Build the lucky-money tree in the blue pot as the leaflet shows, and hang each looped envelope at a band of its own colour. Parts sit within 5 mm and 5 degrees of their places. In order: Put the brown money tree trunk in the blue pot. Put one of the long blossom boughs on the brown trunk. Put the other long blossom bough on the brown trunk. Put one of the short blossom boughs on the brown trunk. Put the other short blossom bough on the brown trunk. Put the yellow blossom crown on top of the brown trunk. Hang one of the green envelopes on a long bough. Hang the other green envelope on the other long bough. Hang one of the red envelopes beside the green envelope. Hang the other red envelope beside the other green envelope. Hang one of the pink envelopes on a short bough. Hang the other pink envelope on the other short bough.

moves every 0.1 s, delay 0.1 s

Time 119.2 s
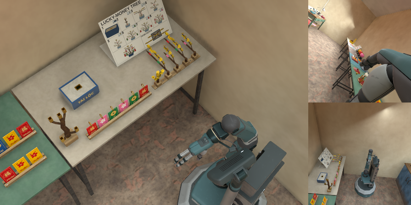C561 R526925421460588474421452462096t515488623i521606624m504606625e601974467

hold
R500499500
R500497500e500497500
R500493500e501493500
R500490500e501489501
R500487500e501487500
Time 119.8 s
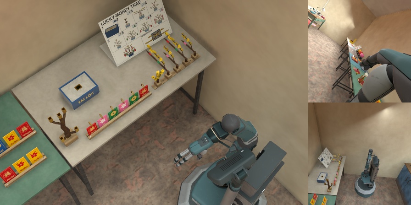C561 R526923421460588474421452462096t515488623i521606624m504606625e601972466

R500484500e501484500
R500480500e500481500
R500478500e498479499
R500475500e495478497
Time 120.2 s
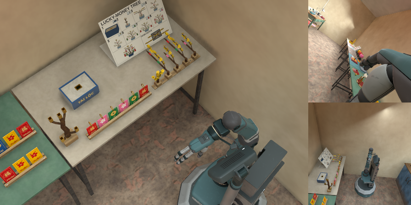C561 R526915421460588474421452462096t515488623i521606624m504606625e600964466

R500474500e493478496
R500477500e497479498
R500479500e500479500
R500479500e501479501
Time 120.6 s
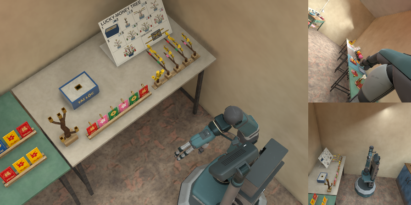C561 R526905421460588474421452462096t515488623i521606624m504606625e598954465

R500479500e501479501
R500479500e501479501
R500479500e501479500
R500479500e500479500
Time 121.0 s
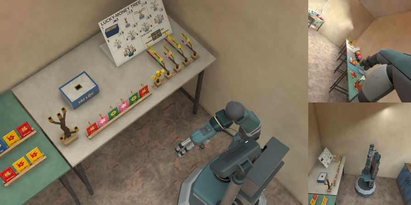C561 R526896421460588474421452462096t515488623i521606624m504606625e598945465

R500479501e501479500
R500479500e500479500
R500479500e500479500
R500480500e501479501
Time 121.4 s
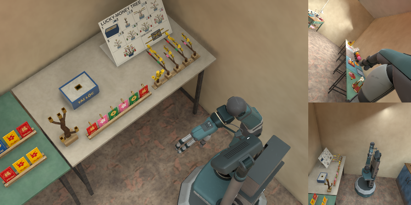C561 R526885421460588474421452462096t515488623i521606624m504606625e598936465

R500479500e500479500
R500478500e500479500
R500479500e501479501
R500479500e500479500
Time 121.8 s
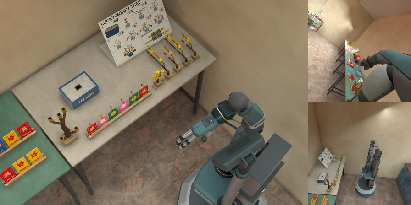C561 R526877421460588474421452462096t515488623i521606624m504606625e598927465

R501479500e500479500
R500479500e501479500
R500478501e500479500
R500479501e500479500
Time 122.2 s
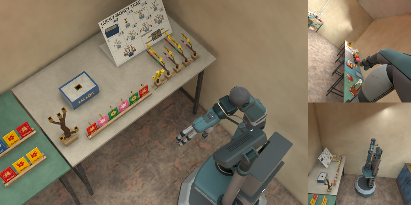C561 R526868421460588474421452462096t515488623i521606624m504606625e598917465

R500480500e501480501
R500479500e500479500
R500479500e501479500
R500479500e500479500
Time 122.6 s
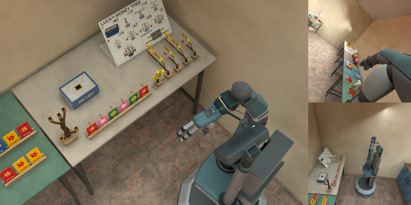C561 R526859421460588474421452462096t515488623i521606624m504606625e598908465

R500479500e499479500
R500480500e501480501
R500480500e502480501
R500478500e500479500
